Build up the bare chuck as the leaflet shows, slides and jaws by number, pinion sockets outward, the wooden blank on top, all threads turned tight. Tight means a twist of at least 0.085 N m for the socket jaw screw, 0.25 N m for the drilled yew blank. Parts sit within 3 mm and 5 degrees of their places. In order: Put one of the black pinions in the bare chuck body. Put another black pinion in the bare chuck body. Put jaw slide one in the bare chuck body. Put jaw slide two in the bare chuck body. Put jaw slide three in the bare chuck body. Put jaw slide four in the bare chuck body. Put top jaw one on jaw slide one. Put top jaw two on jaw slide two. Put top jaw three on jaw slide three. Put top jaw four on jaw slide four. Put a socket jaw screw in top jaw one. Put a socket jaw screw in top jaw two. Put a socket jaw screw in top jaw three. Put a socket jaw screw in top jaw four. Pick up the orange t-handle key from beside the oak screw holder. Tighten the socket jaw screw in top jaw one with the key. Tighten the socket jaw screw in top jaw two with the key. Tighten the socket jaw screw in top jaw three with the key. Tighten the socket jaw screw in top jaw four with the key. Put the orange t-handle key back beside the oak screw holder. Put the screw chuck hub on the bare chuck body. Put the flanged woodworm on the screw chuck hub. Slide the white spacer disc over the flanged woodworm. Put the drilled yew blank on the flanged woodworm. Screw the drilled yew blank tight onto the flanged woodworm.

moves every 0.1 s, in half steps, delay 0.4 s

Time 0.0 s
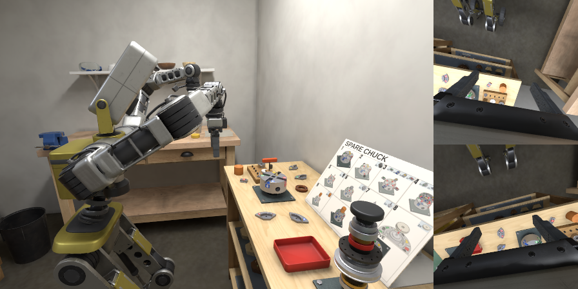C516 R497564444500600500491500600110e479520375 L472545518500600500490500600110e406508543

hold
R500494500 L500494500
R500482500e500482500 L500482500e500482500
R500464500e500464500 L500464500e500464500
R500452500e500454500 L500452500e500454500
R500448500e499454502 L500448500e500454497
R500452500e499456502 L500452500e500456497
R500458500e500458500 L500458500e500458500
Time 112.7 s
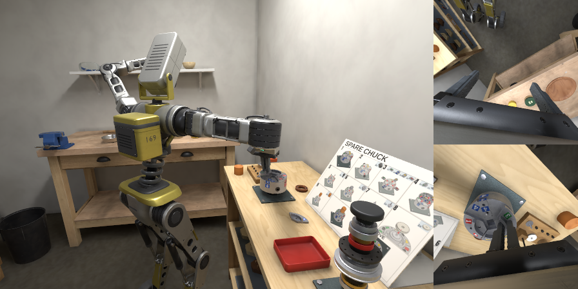C516 R553600479513598517420500560007e533537399 L420527591500600500422500562110e356489561

R498500499
hold
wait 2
R498500499499498502510
R498500499499498502507
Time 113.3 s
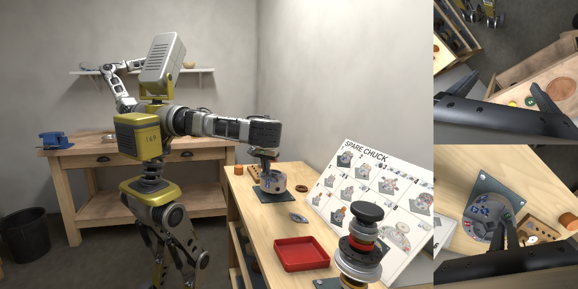C516 R553602479513598517420500560007e533537399 L420527591500600500422500562110e356489561

R500500500500500500500
hold
R500488500
R500468497498496499500
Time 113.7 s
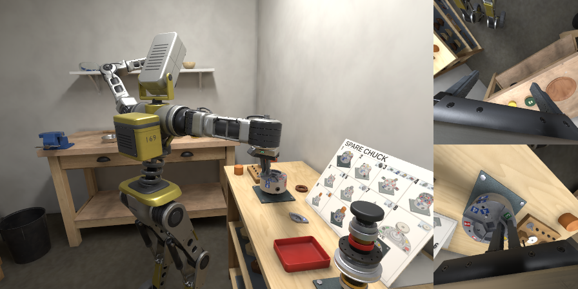C516 R553602478512598516419500559015e533537399 L420527591500600500422500562110e356489561

R507462477497482500500e482504482
R521474439495460503500e454502461
R531488408492442506500e441500452
R536496394490436505500
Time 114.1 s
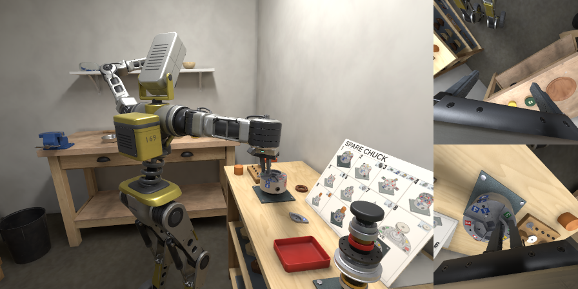C516 R553600478512598516419500559014e533537399 L420527591500600500422500562110e356489561

R537498392490434502509
R537500392489434501500
R537504392490434499500
R537508395489434498500e473502485
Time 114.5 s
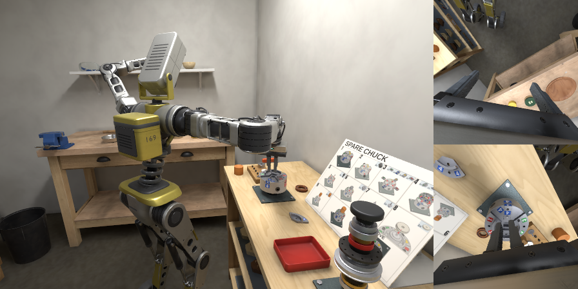C516 R558595464505599515405500532014e525537392 L420527591500600500422500562110e356489561

R535524404490434497500
R529546420490438497500
R521564439491448495500
R513576464494458495500
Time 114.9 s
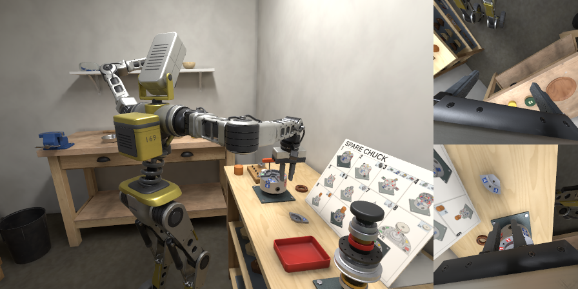C516 R566596441499600509401500485023e516536387 L420527591500600500422500562110e356489561

R507574482495468496500
R504562495497478497500
R501540498498488499500
R500518500
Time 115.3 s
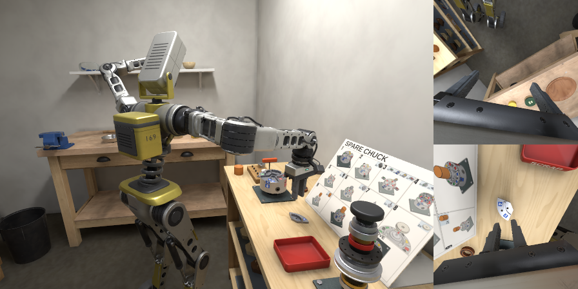C516 R571608425499600502417500444023e514536385 L420527591500600500422500562110e356488561

hold
hold
hold
hold
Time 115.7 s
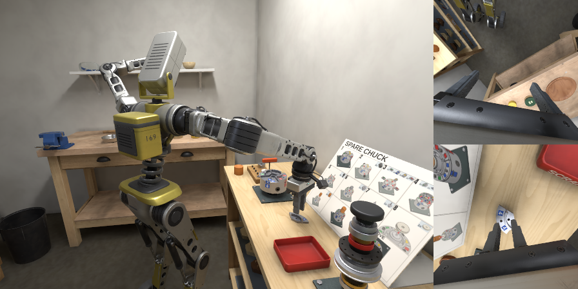C516 R572618425500600500424500435023e516536387 L420527591500600500422500562110e356488561

R499510502500502500500e500506500
R499522502e507512504
R499528502497502500500
R502526501
R500518500500500500500
hold
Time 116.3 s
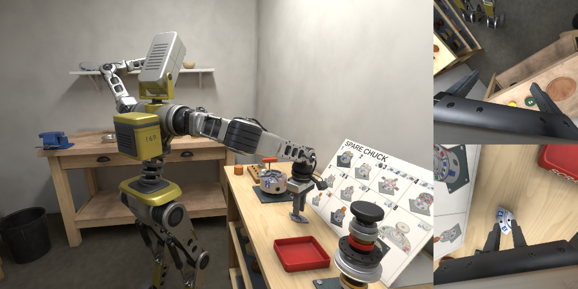C516 R572620425500600500423500436023e517537387 L420527591500600500422500562110e356489561

hold
hold
R500498500500500500477
hold
